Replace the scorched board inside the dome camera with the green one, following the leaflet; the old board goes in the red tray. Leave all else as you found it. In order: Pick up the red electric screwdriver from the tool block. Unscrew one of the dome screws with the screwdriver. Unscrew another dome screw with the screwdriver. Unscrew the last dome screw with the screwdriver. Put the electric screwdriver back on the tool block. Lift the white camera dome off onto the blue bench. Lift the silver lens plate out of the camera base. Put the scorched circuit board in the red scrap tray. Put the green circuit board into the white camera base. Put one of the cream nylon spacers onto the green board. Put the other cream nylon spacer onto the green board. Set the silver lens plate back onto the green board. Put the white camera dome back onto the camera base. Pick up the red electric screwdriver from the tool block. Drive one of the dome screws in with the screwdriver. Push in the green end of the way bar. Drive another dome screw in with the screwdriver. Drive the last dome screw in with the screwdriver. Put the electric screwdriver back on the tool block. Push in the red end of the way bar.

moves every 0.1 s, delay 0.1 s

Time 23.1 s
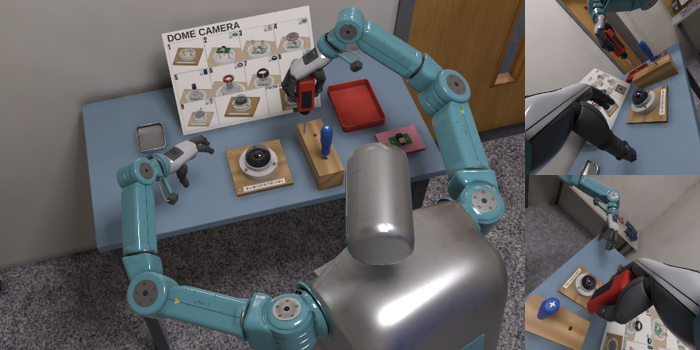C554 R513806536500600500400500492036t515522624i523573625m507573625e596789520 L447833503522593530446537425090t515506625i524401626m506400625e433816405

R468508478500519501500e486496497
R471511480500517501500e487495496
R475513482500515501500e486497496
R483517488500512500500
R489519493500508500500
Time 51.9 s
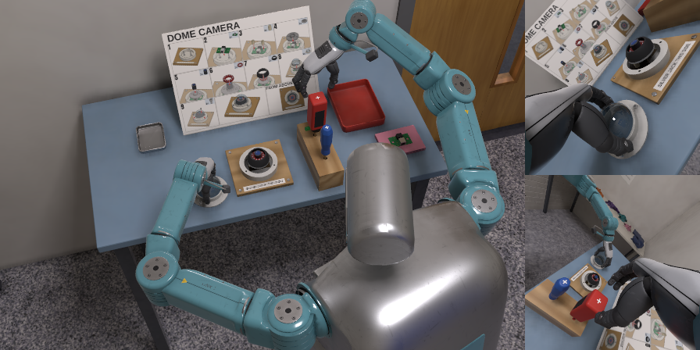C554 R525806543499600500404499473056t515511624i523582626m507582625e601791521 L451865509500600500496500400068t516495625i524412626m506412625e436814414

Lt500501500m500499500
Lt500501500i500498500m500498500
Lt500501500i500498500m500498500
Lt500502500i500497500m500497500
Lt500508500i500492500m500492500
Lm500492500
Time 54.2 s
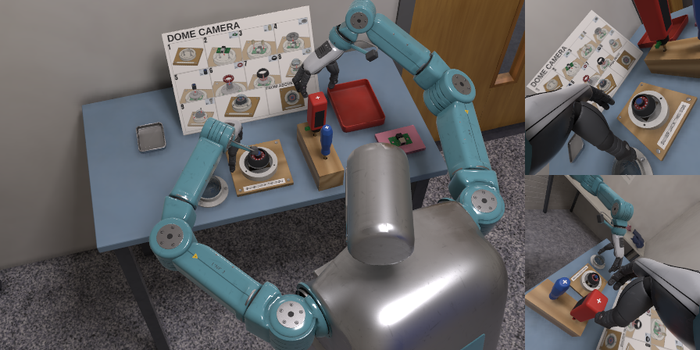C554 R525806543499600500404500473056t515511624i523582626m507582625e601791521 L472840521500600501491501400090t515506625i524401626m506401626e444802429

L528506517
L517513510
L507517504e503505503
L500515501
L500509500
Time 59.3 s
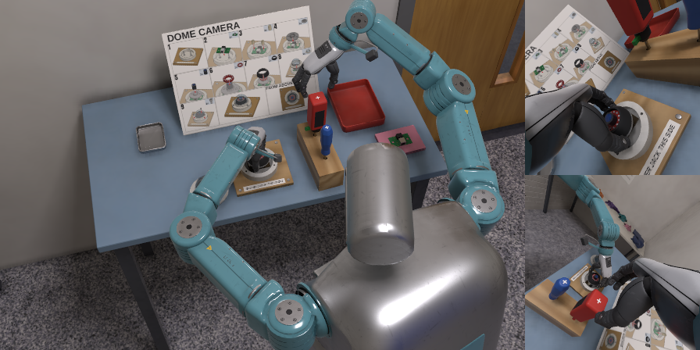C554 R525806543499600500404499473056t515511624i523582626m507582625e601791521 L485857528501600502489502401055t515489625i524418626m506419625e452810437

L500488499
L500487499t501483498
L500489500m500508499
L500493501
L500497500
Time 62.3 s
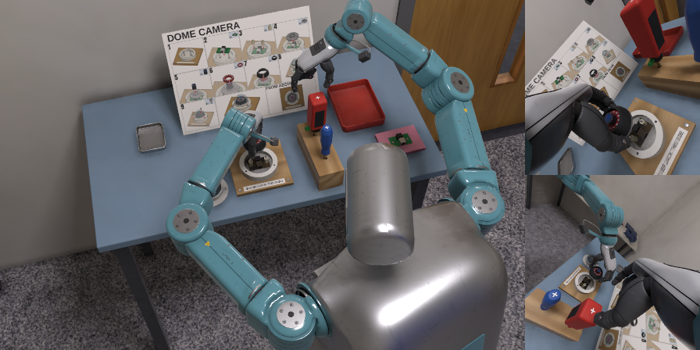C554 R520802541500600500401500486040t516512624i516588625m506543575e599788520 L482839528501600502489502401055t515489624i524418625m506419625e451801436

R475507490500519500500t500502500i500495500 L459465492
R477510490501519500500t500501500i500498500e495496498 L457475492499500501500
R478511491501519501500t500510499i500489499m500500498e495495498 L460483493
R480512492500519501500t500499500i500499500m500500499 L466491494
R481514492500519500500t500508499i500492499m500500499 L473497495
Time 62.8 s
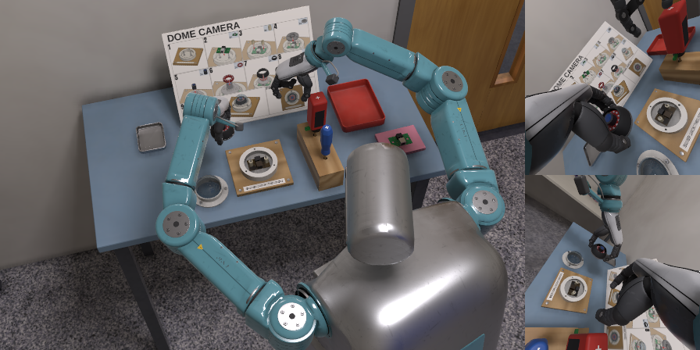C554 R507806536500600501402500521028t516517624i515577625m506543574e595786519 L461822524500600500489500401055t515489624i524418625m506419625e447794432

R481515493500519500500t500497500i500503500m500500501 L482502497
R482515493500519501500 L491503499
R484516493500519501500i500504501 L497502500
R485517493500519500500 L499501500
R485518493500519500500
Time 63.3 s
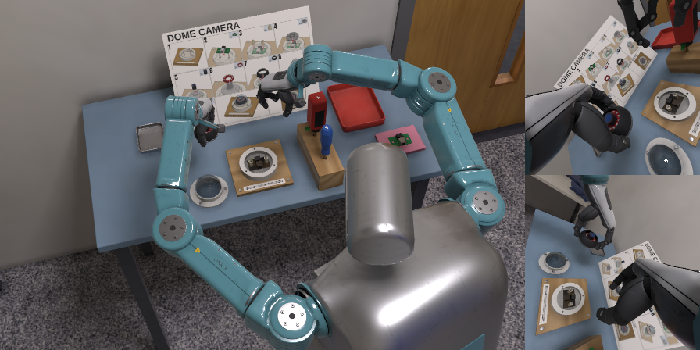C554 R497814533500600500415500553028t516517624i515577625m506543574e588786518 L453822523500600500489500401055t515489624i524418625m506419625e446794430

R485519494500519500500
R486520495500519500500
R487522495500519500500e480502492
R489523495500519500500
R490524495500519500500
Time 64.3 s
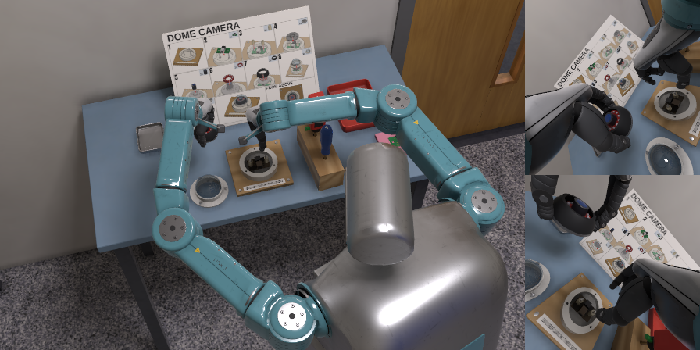C554 R485838528500600500468500595029t515517624i515577626m506543574e567792510 L452823523500600500489500401055t515489624i524418625m506419625e446795430

R500520500500504500500
R500515500500502500500e500506500
R500510500e501502500
hold
R500502500
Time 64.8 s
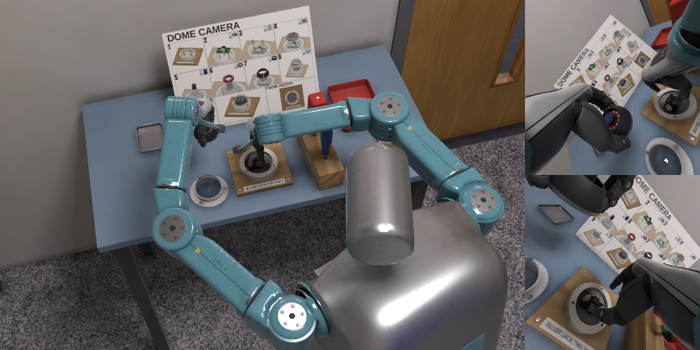C554 R485848528500600500477500597029t515517624i515577626m506543574e564797509 L452823523500600500489500401055t515489624i524418625m506419625e446795430

hold
hold
hold
R500502499
R500505499
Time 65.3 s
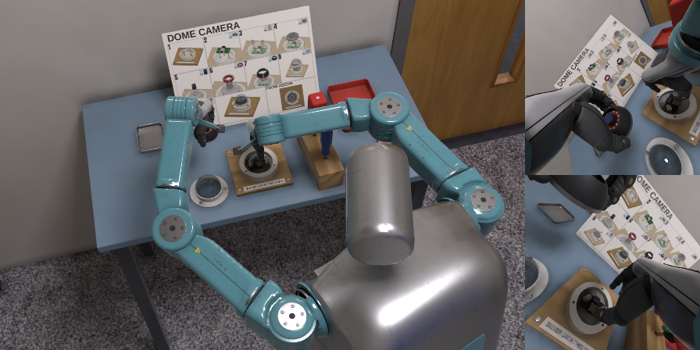C554 R485848528500600500477500597029t515517624i515577626m506543574e564797509 L452823523500600500489500401055t515489624i524418625m506419625e446795430

R500511500
R500516500
R500519500
R500520500
R500519500
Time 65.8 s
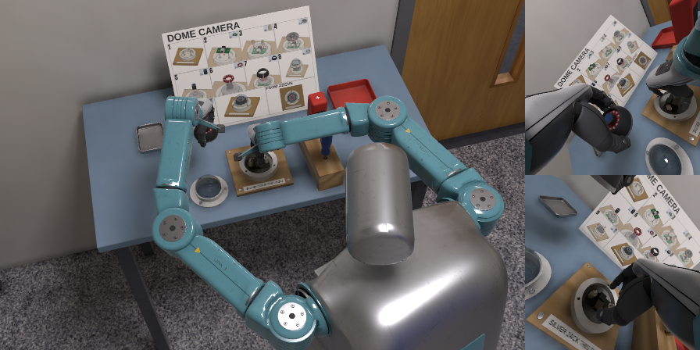C554 R485857528500600500477500597029t515517624i515577626m506543574e564802509 L452823523500600500489500401055t515489624i524418625m506419625e446795430

R500515500
R500510500
R500506500
R500504500
hold
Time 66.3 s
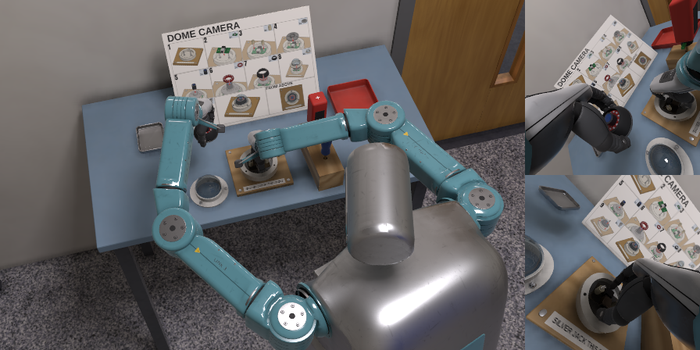C554 R485861528500600500477500597028t516517624i515577626m506543574e564804509 L452823523500600500489500401055t515489624i524418625m506419625e446795430

hold
Rt499500501
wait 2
Rt500505500i500495500
Rt500506500
Ri499494500
Rt500502499i500498499
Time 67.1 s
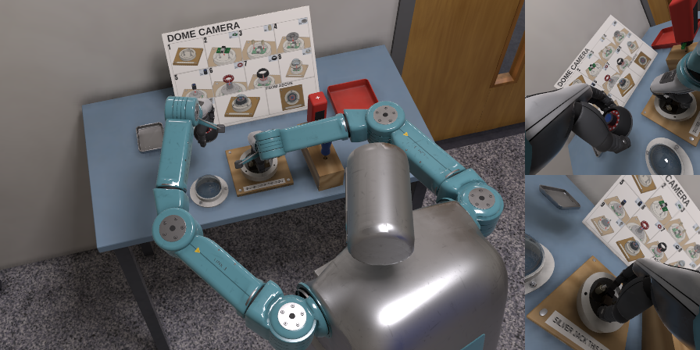C554 R485862528500600500477500597022t515522625i515573626m506543574e564805509 L452823523500600500489500401055t515489624i524418625m506419625e446795430

Rt501507498i501492498m500500499
Rt501513497i502487497m500500497
Rt501519495i502481495
Rt502523494i503478494m500500497
Rt502522494i502480494m500500497
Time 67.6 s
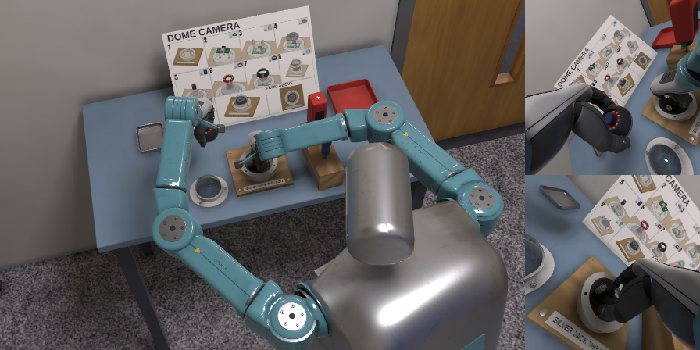C554 R485862528500600500477500597017t515524624i516570625m506543572e564805509 L452823523500600500489500401055t515489624i524418625m506419625e446795430

Rt502521495i502481495m500500497
Rt502519495i502482495m500500497
Rt501517496i502483496m500500497
Rt501515496i501485496m500500497
R500498500t501513497i501487497m500500497
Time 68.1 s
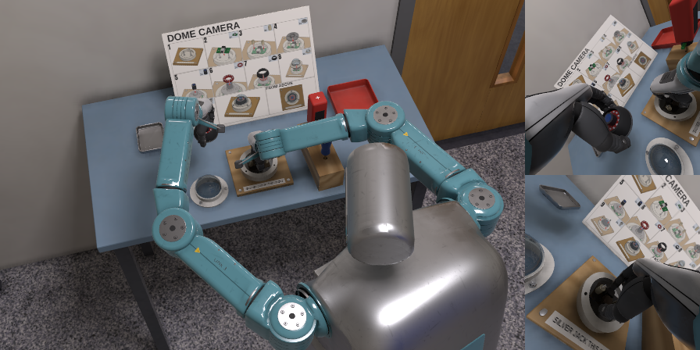C554 R485862528500600500477500597017t515525624i515570625m506544567e564805509 L452823523500600500489500401055t515489624i524418625m506419625e446795430

R500494500t501512497i502488497m500500497
R500488500t501511498i502489498m500501498e500490500
R500482500t501510498
R500476500m500501499
R501470500i501490498
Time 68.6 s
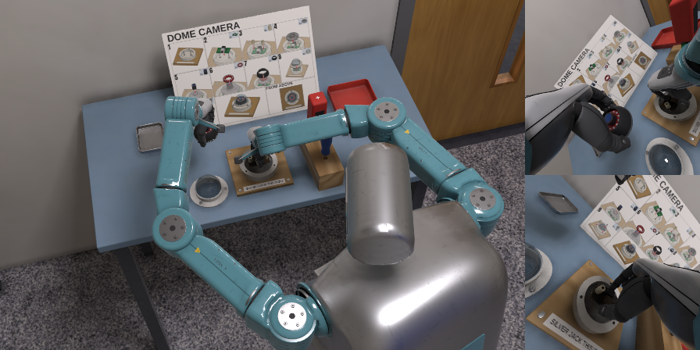C554 R485856528500600500477500597018t515524624i515570625m506544563e564801509 L452823523500600500489500401055t515489624i524418625m506419625e446794430

R503462502t501510498
R507454505500501500500
R512449508500502500500t501509498i501491498e510471502
R516448511500502500500
R520449513500502500500
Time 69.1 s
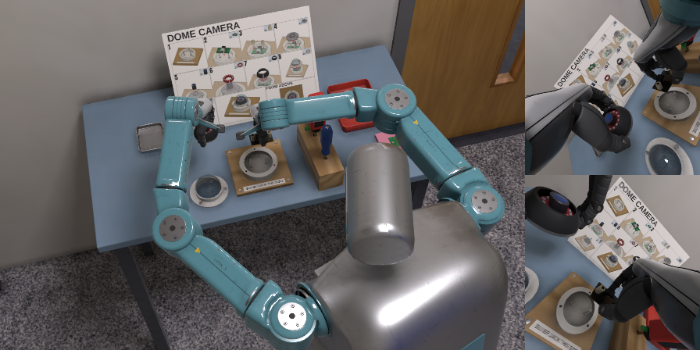C554 R488833530500600500478500598019t515524624i515570625m506545563e567791510 L452823523500600500489500401055t515489624i524418625m506419625e446795430

R523451515500503500500
R525453517
R527454519500502499500t501511498i501490498
R529456520500503499500e521477500
R532458521500503500500
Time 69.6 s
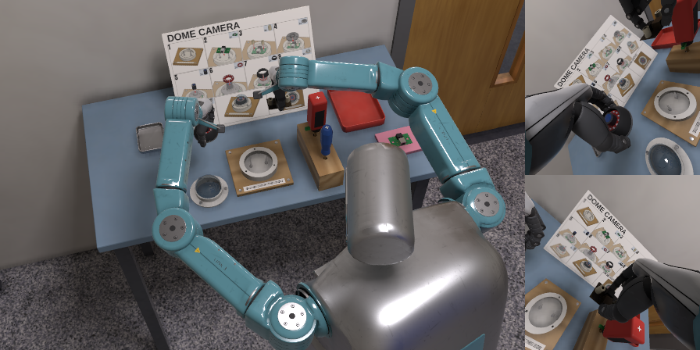C554 R502808539500600500482500598019t515524624i515570625m506545563e576779512 L452823523500600500489500401055t515489624i524418625m506419625e446795430

R534461523500503500500 Lt501485498i500507499
R536464525500503500500
R539469527500503500500
R541475528500503500500t500509498
R544483529500503499500
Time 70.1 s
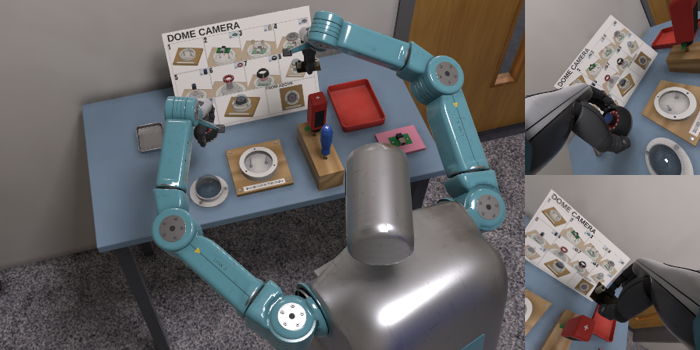C554 R521789551500600500488500599018t515524624i515570625m506545563e589771512 L452823523500600500489500401055t515489624i524418625m506419625e446795430

R545494530500503499500e532500505
R544508530500503500500
R540522528500503500500 Li499506500
R535535524500503500500
R528543519
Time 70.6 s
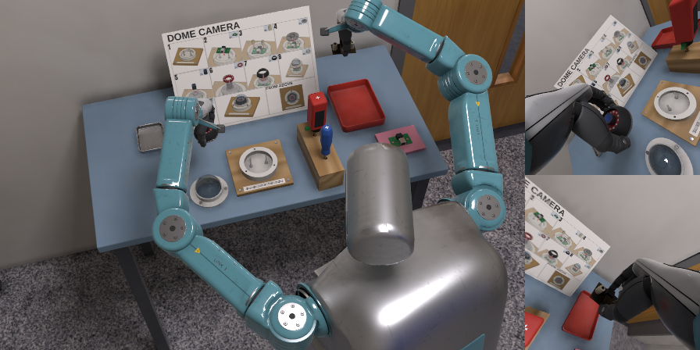C554 R544792566500600500493500600019t515524624i515570625m506545563e605773516 L452823523500600500489500401055t515489624i524418625m506419625e446795430

R522549514500502500500e529524506 Li499507500
R517552511500503500500
R513554509500503500500
R510556507500503500500
R508556506
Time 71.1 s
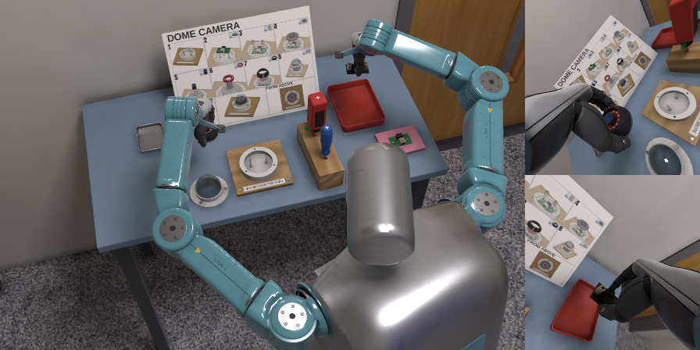C554 R554819573500600500497500600019t515524624i515570625m506545563e619787519 L452823523500600500489500401055t516489624i524418626m506419625e446794430

R506555504500502500500e510520501
R504552502500502500500
R502546501500502500500
R501537501
R501528500500501500500
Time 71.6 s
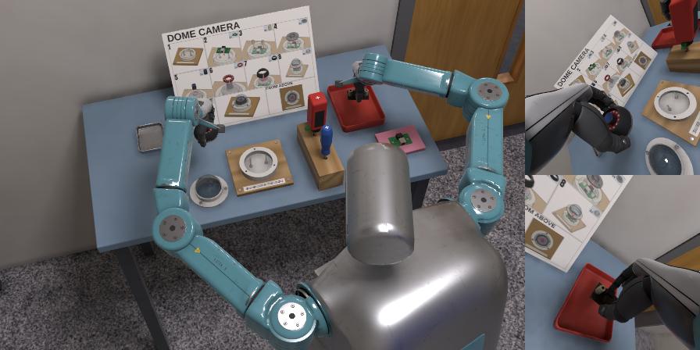C554 R556846574500600500501500600019t515524624i515570625m506545563e623798520 L452823523500600500489500401055t516489624i524418626m506419625e446795430

R501521500
R500515500
R500510500
R500505500
hold
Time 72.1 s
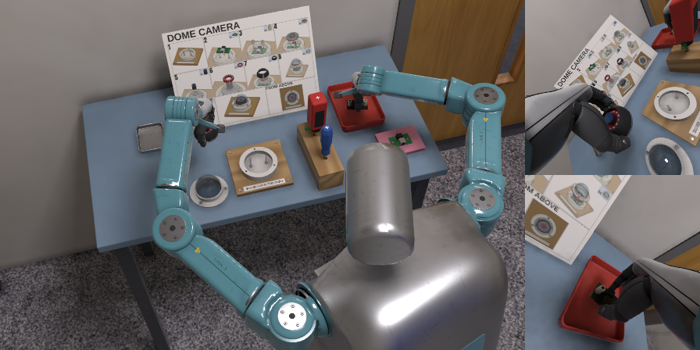C554 R556855574500600500502500600019t515524624i515570625m506545563e623802520 L452823523500600500489500401055t516489624i524418626m506419625e446795430

hold
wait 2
R500503501
R500507502
R501514502
R501519501
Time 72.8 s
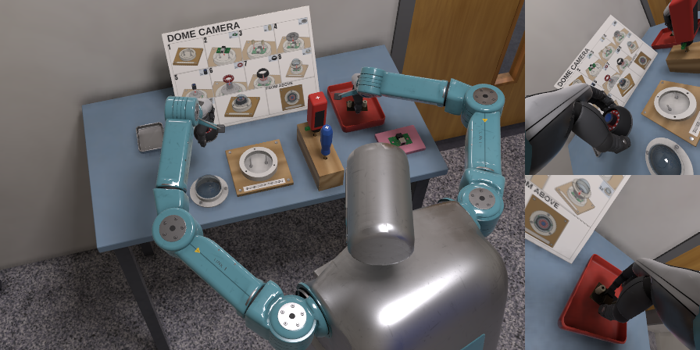C554 R556857575500600500502500600019t515524624i515570625m506545563e623803520 L452823523500600500489500401055t516489624i524418626m506419625e446795430

R500520500e499505500
R500516500
R500511500
R500509500
hold
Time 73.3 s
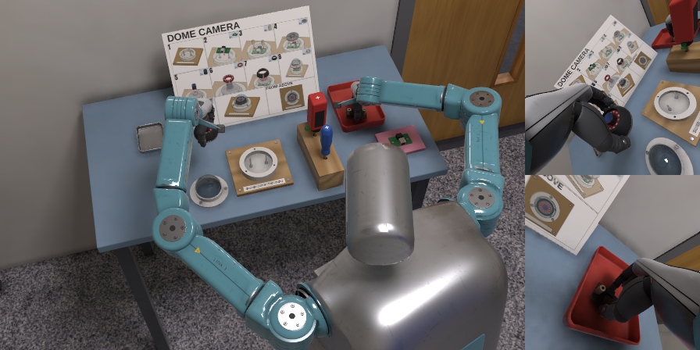C554 R557866575500600500502500600019t515524624i515570625m506545563e623806520 L452823523500600500489500401055t516489624i524418626m506419625e446795430

hold
R500501500
hold
Rt501507499i501493499
Rt500503500i500498500
Rt500499500i500501500
Rt500499500i500501500
Rt500498500i500502500
Rt500498500i500503500 L500500500
Rt500493500i500506500m500500502
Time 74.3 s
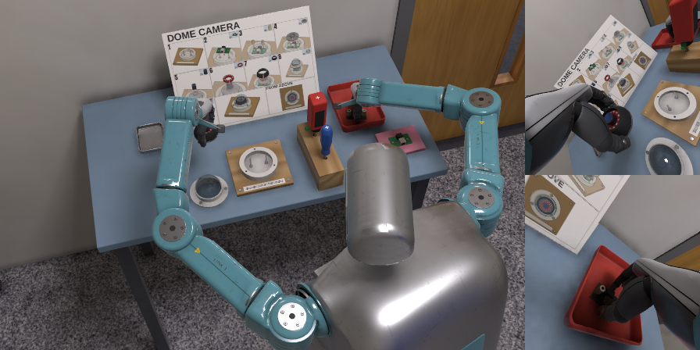C554 R556866575500600500502500600022t515522625i515572625m506545563e622807520 L452823523500600500489500401055t516489624i524418626m506419625e446795430

Rt500488500i500512500m500499506
Rt500488500i500512500
Rt501491499i501510500m500500506
Rt500499500i500506500m500500506
Rt500502500i500503500
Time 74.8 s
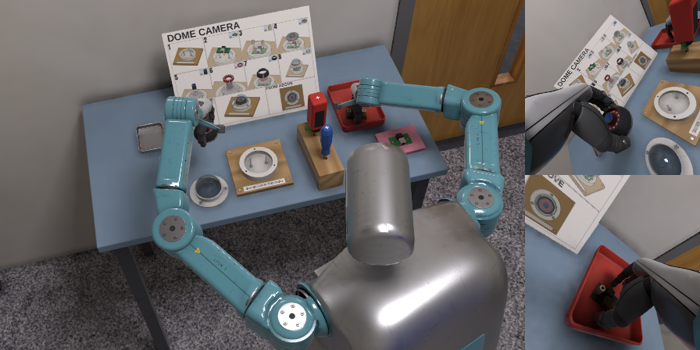C554 R557866575500600500502500600041t515509624i515585625m506544570e622807520 L452823523500600500489500401055t516489624i524418626m506419625e446795430

Rt500503500
Rt500502500i501500500m500500501
Ri500496500
Rt500507500i500492500
Rt501514499i501485500m500500497
R500500500t502522496i502478497
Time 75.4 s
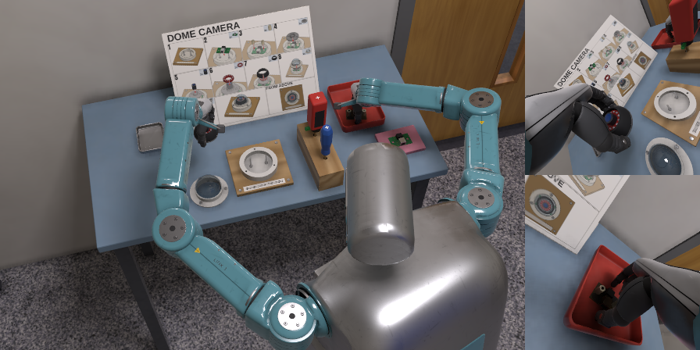C554 R557866575500600500502500600033t515515624i515581625m506544574e622807520 L452823523500600500489500401055t516489624i524418626m506419625e446795430

R500497500t501517497i501481497m500500497
R500491500t499490501i499508500m500500503
R500482500t499487502i499510501
R500483500t499486501i499512501
Rt500495500i500504500
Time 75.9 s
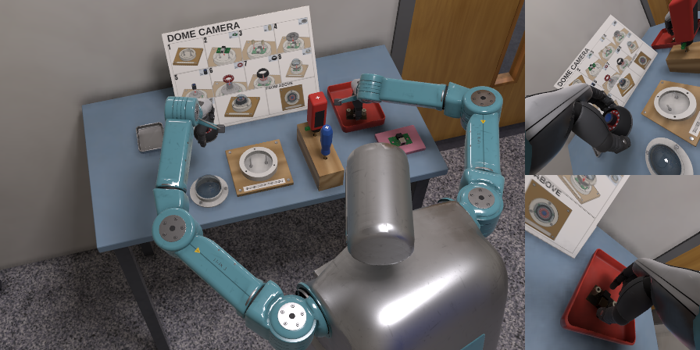C554 R557861575500600500502500600031t515515625i515579625m506544574e623805520 L452823523500600500489500401055t516489624i524418626m506419625e446795430

R500498500t500500499i500499500
Rt500502500
R500500500i500498500
R500500500
R500497500
R501493499
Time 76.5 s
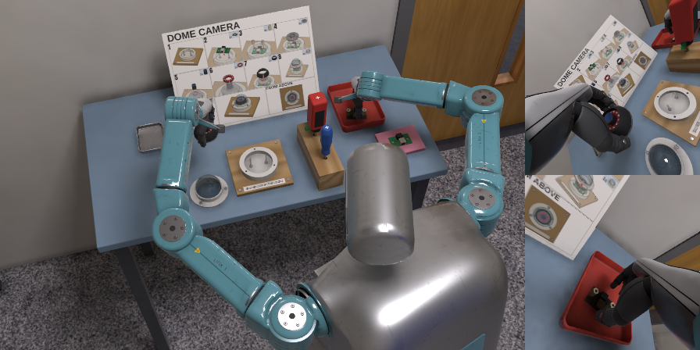C554 R557860575500600500502500600033t515514624i515579625m506544574e623805520 L452823523500600500489500401055t516489624i524418626m506419625e446795430

R507483494500498500500
R516474486500495500500
R527475477500492500500
R535483470500490500500
R538491467500489500500
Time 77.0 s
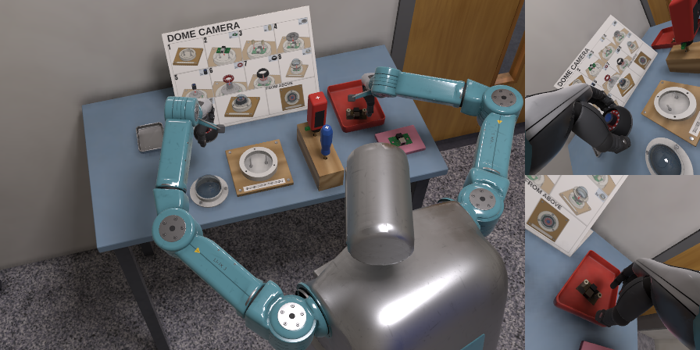C554 R565850568500600500493500600033t515514625i515579625m506544574e632802517 L452823523500600500489500401055t516489624i524418626m506419625e446795430

R539496467499489500500
R535500470499490500500
R530502474499492500500
R524505479499494500500
R518506484499496500500
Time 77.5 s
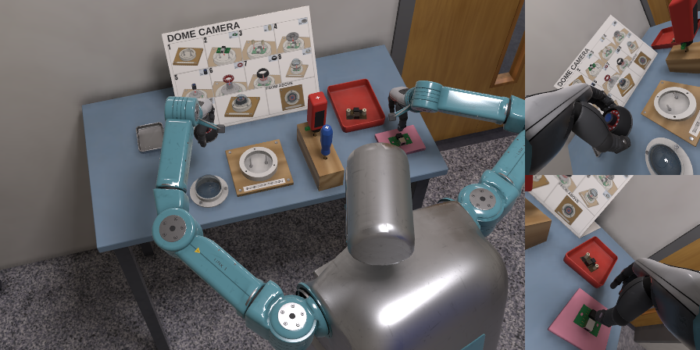C554 R582849552500600501476499597033t515514625i515579625m506544574e656802503 L452823523500600500489500401055t516489624i524418626m506419625e446795430

R512506490
R506506495499499500500
R502504498
R501502499
hold
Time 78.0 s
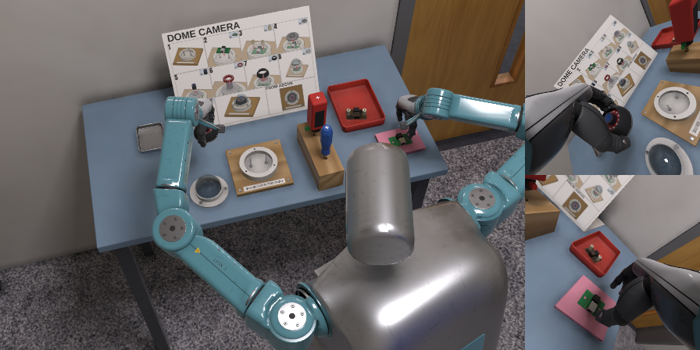C554 R587852548500600500473500596033t515514625i515579625m506544574e662803497 L452823523500600500489500401055t516489624i524418626m506419625e446795430

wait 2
R499503500500499500500
R498508500t500505500i500494500m500500499
R498515500t500502500i500498500m500499500
R498520500t500504500i500496500m500500499
R499521499t500501500i500501500m500500501
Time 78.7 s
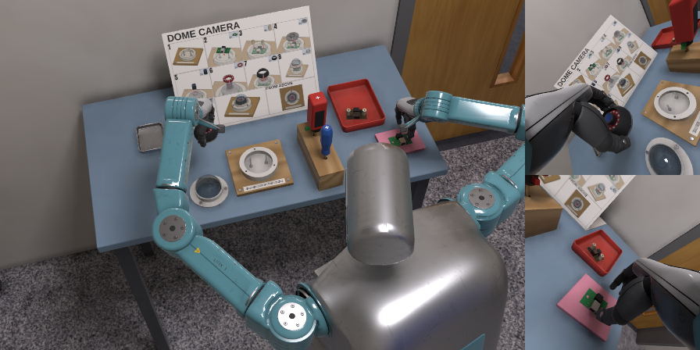C554 R586855548500600500472500596029t515516625i515576625m506544574e662804497 L452823523500600500489500401055t516489624i524418626m506419625e446795430

R499519499
R500514500t500499500
R500509501
R500505500
hold
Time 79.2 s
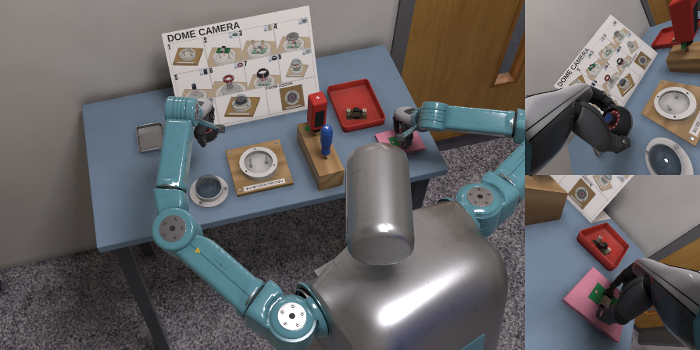C554 R586864548500600500472500596028t515517625i515577625m506544575e661805498 L452823523500600500489500401055t516489624i524418626m506419625e446795430

hold
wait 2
Rt500505500i500495500
hold
Rt500505500i500495500
Rt500505500i500495500
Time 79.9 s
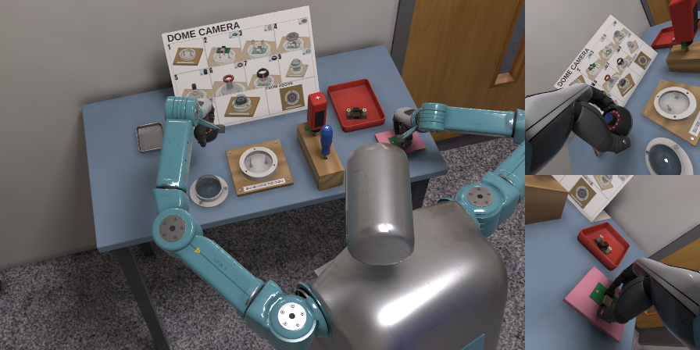C554 R586864548500600500472500596023t515520625i515573625m506544575e661805498 L452823523500600500489500401055t516489624i524418626m506419625e446795430

R500501500t500503499m500500499
Rt500511498i501489498m500500497
Rt501518495i502482495
Rm500500497
Rt501516496m500500497
Rt501514497i502485496m500500497
